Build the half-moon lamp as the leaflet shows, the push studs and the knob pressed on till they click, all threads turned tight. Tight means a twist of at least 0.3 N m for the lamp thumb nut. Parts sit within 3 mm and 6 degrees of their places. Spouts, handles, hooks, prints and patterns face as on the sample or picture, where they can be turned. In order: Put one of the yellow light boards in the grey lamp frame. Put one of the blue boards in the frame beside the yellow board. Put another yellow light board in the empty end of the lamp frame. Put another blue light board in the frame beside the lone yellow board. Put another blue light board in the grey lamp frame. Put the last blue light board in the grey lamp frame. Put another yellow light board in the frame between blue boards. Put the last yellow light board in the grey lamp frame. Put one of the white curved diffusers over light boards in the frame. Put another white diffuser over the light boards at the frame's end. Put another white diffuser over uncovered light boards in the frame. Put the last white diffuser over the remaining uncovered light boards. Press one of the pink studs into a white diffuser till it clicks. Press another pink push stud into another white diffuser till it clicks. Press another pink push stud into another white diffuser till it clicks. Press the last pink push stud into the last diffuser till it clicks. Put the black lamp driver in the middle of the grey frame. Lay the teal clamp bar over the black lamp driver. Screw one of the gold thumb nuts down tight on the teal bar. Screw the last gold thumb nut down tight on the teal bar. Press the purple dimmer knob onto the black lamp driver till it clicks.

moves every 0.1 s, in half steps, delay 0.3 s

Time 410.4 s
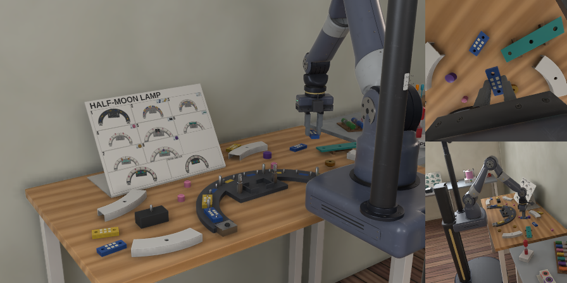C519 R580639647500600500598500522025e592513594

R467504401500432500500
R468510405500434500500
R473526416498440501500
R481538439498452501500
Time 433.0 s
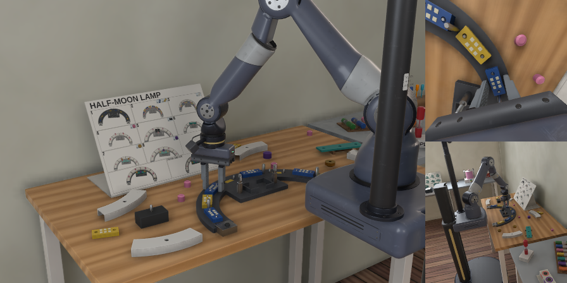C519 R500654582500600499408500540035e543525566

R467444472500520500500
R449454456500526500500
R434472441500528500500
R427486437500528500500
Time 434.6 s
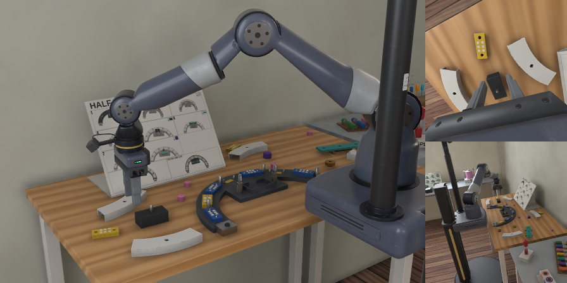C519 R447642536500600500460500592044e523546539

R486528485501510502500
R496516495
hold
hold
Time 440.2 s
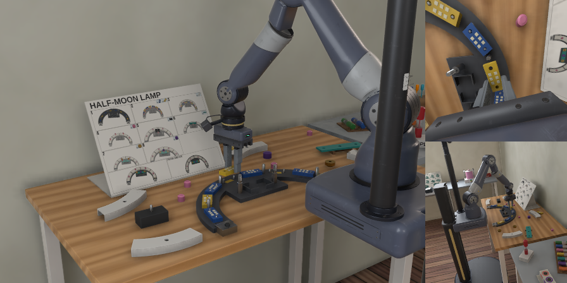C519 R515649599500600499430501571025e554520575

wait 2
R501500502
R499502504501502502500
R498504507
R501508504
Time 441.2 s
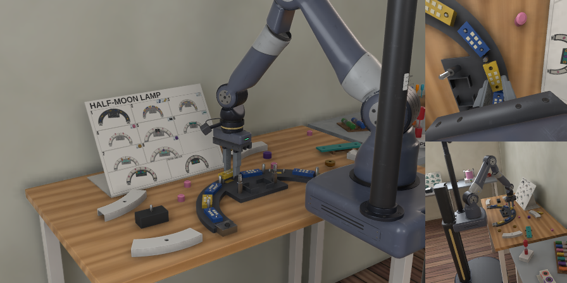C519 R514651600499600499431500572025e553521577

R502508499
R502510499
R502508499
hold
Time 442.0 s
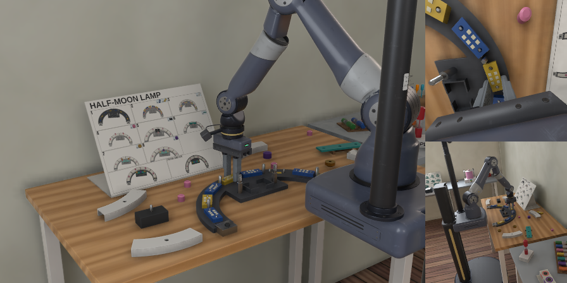C519 R514655600499600499431500572025e551523578

hold
hold
hold
R502484499
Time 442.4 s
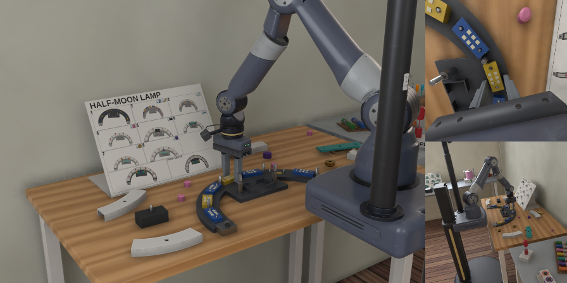C519 R514654600500600499431500572035e551523578

R504468505
R510460530500496500500
R516460558500494500500
R520470582500492500500
R521482594500492500500
R526492601500492500500
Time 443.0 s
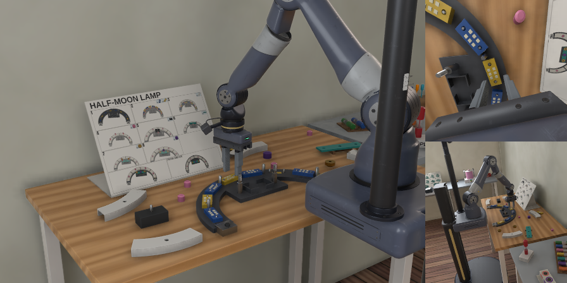C519 R515648605500600499429500571035e556520579

R526498601500492500500
R526500601502492499500
R523500599502492499500
R521498600500492500500
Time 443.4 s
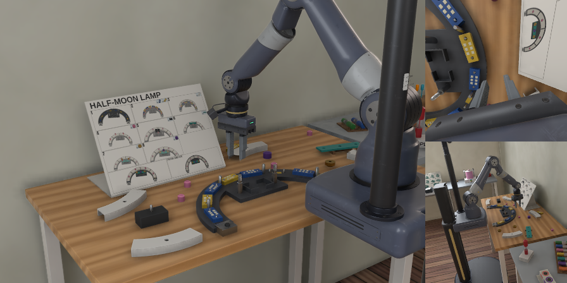C519 R520644626500600499425501566035e560523589

R517498599501492502500
R507500602502492501500
R496502601502492499500
R482506592502492499500
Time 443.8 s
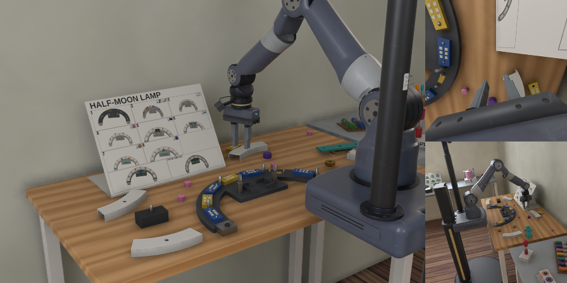C519 R524644648500600498421501561035e563531600

R473512576502492499500
R478520548
R489524522501498502500
R497516505
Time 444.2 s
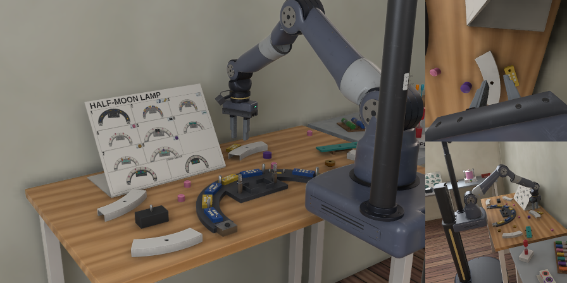C519 R521646669500600499417501556035e561546610

hold
hold
hold
hold
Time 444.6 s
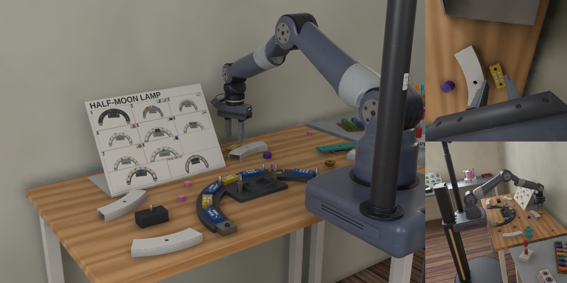C519 R519650674499600499416500555035e560551613

hold
hold
R499498498
hold
R501498498
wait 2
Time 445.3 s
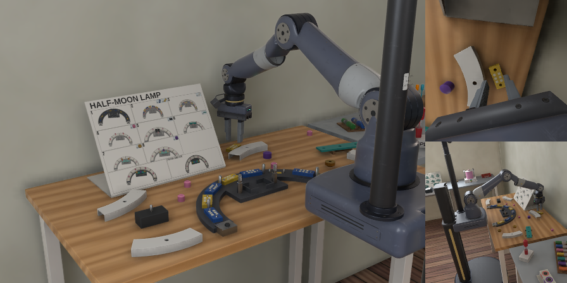C519 R519650674499600499416500555035e560551612

R501504502500498500504
R500510506
R500524506502496499500
R501532502502494499500
R501528498
R502520499
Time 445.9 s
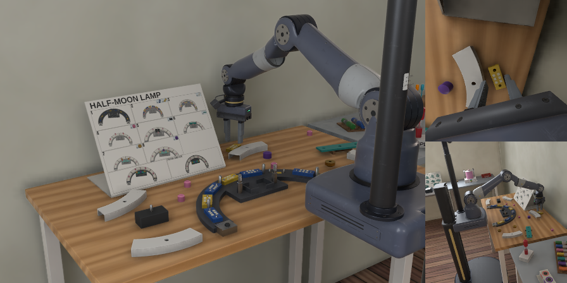C519 R518652675500600499416500554039e559553613

hold
hold
R502498499500500500483
hold
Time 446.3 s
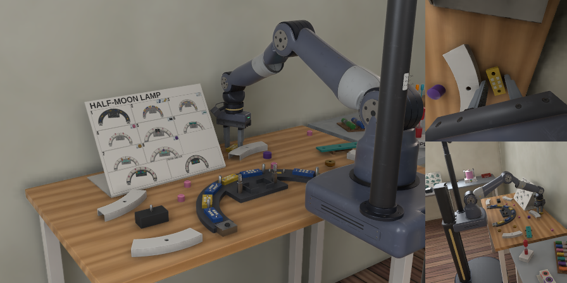C519 R518658675500600500415500552039e559556614

hold
hold
hold
R501498498500500500497
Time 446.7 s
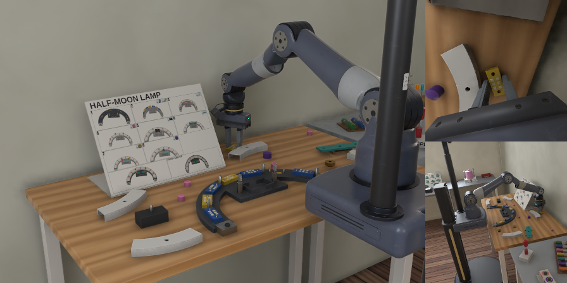C519 R518658675500600500415500552025e559556614

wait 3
R500484500
R501466498501504502500
R506442490501514502500
R513428478500522500500
R521434457500530500500
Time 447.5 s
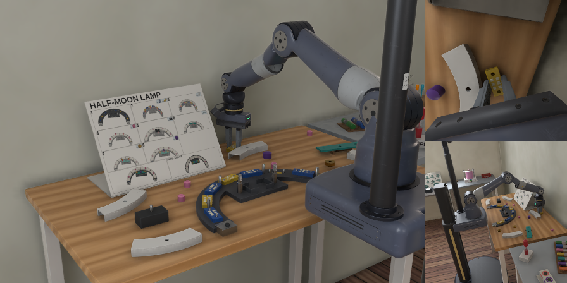C519 R518656675500600500415500552025e559554614

R530448436500534500500
R537466422500534500500
R539480417500536500500
R539490417498536501500
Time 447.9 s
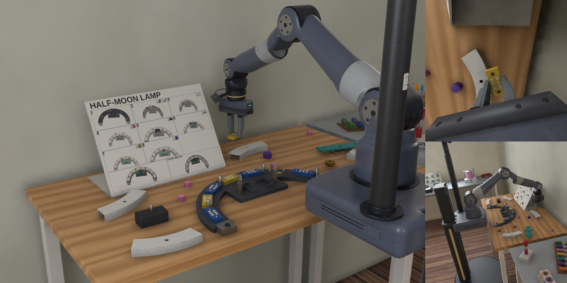C519 R522642668499600500426499567025e563538606

R541496414498534501500
R541498416499534498500
R541498414499536498500
R539498417498534501500
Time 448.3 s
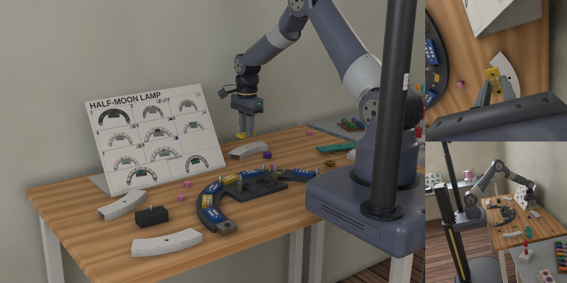C519 R530639650499600500447499585025e568524596

R539500417498534501500
R541504414500536500500
R539510417500534500500
R534524428500532500500
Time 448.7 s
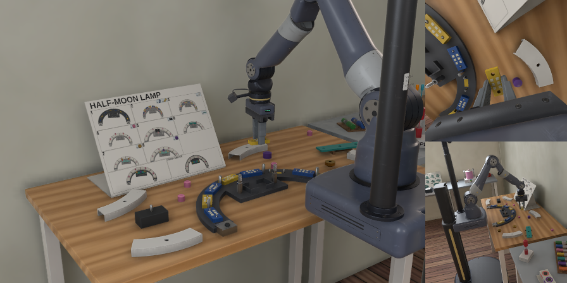C519 R539639632499600500471500596025e572515587

R528538445498528501500
R514540469498516501500
R506534490500506500500
R502520499
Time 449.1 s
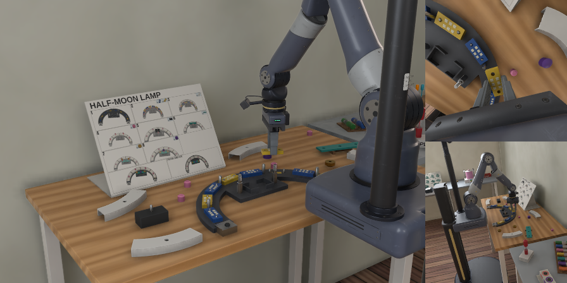C519 R547643615499600501497499600025e573512582

hold
hold
hold
hold
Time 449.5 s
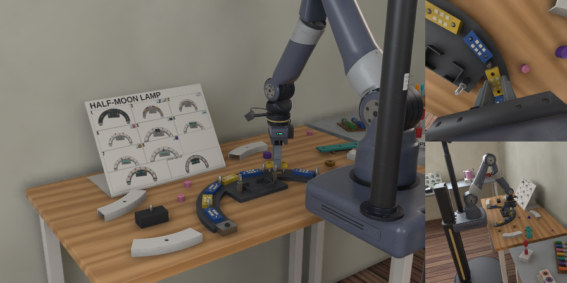C519 R548649613499600500502500600025e571514585

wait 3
R502500501
R505504503498500499500
R506506500
R504508499
R502510499
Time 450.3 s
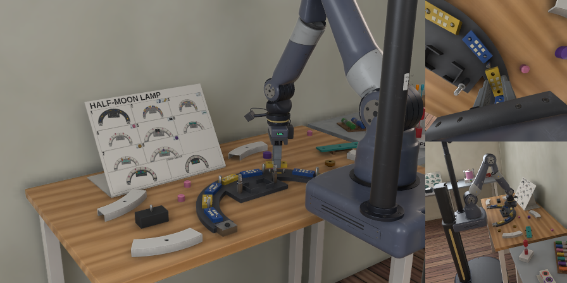C519 R548650613500600500502500600025e571515585

R502510499
R502510499
R500510500
R500510500
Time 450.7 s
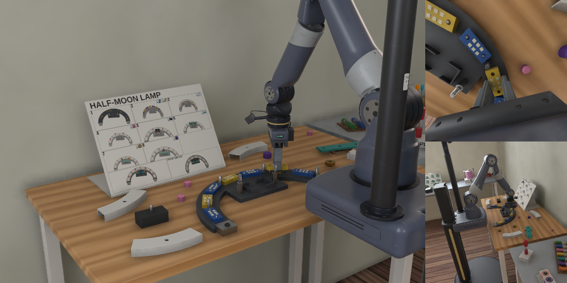C519 R548652613500600499502501600025e570516587

R502510499
R502506499
R502502499
hold
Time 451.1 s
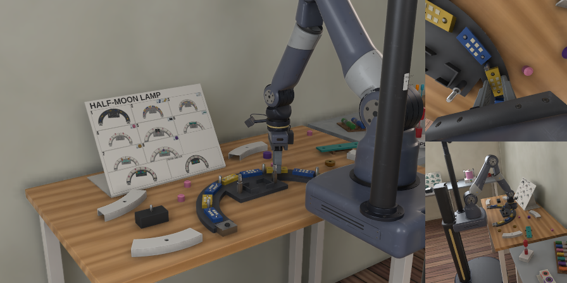C519 R548654613500600499502501600025e569518589

hold
R502500499500500500510
hold
hold
hold
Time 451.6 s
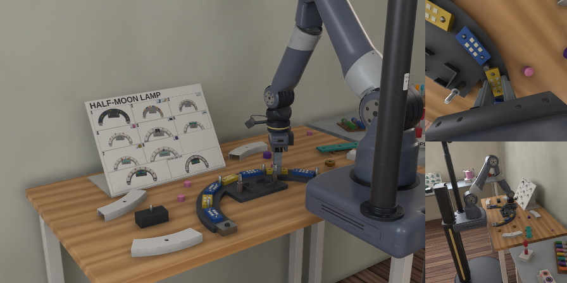C519 R548655613500600499502501600030e569518589

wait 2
R500484500
R501468502500498500527
R497452518500486500500
R489446536500476500500
R479456560500470500500
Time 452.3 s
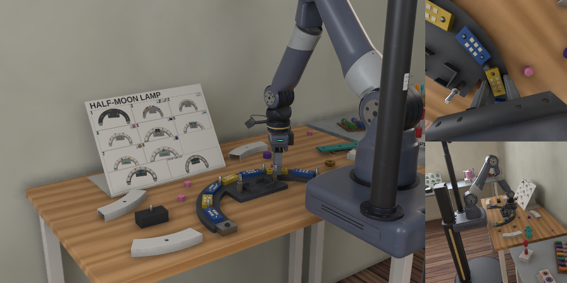C519 R548653613500600499501501600035e570516587

R474472578500466500500
R472484587500466500500
R472492587500466500500
R472498587500466500500
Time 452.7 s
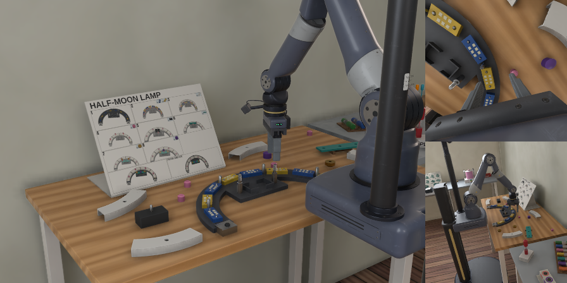C519 R545643623500600499483501598062e573515587

R470500589501466502500
R470502589501466502500
R473506584502466499500
R474514578502468499500
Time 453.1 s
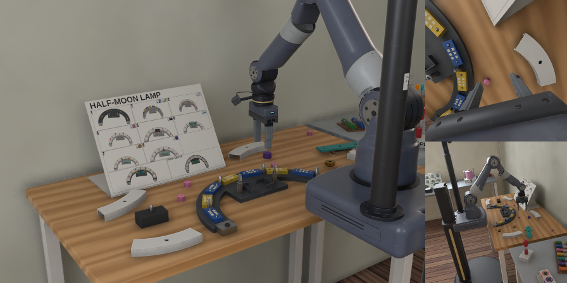C519 R538641643500600499457501590062e570523596

R477522568501472502500
R485526545501480502500
R494522522502486501500
R498512507
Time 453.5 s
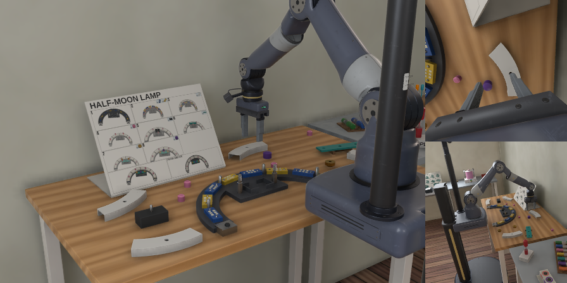C519 R531644661500600499436501577062e566535606

R501504502
hold
R502498499500500500500
hold
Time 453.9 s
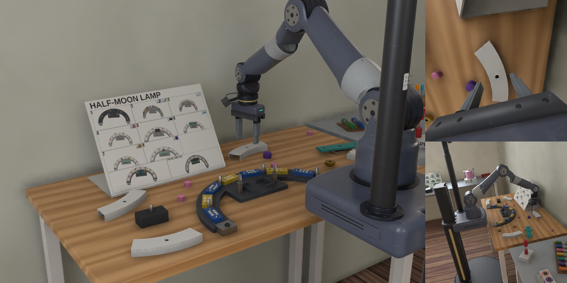C519 R530648666500600499429500571062e565539608

R501500498
R499506498
R498514501500502500500
R499528502
R500538500501502502500
R501532498
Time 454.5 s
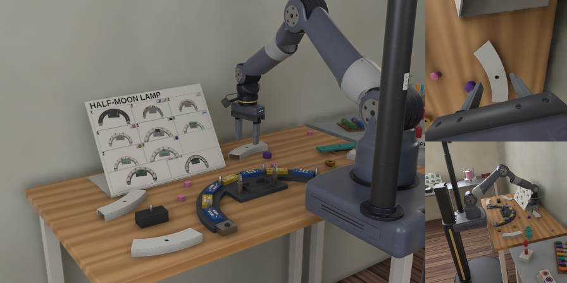C519 R529649666500600499430501571062e565540609

R501520498
R502510499
R502502499
hold
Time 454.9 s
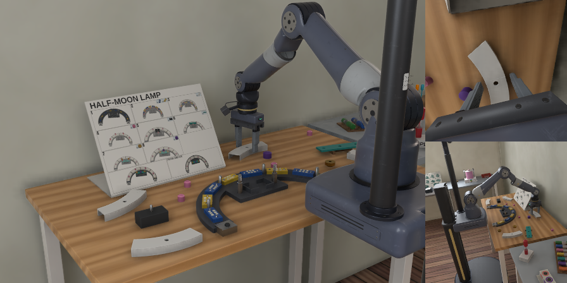C519 R529656666499600499430500572062e564544611

R501498498500500500479
hold
hold
hold
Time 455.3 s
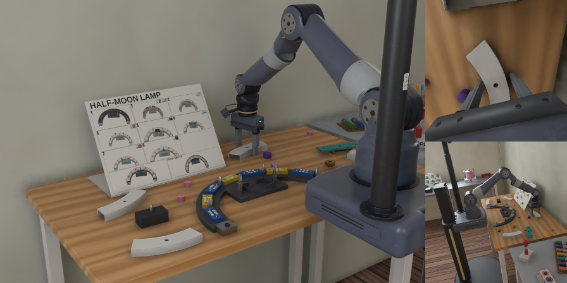C519 R529657666499600499431500572061e564544611

hold
hold
R502498499500500500497
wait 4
R502482499
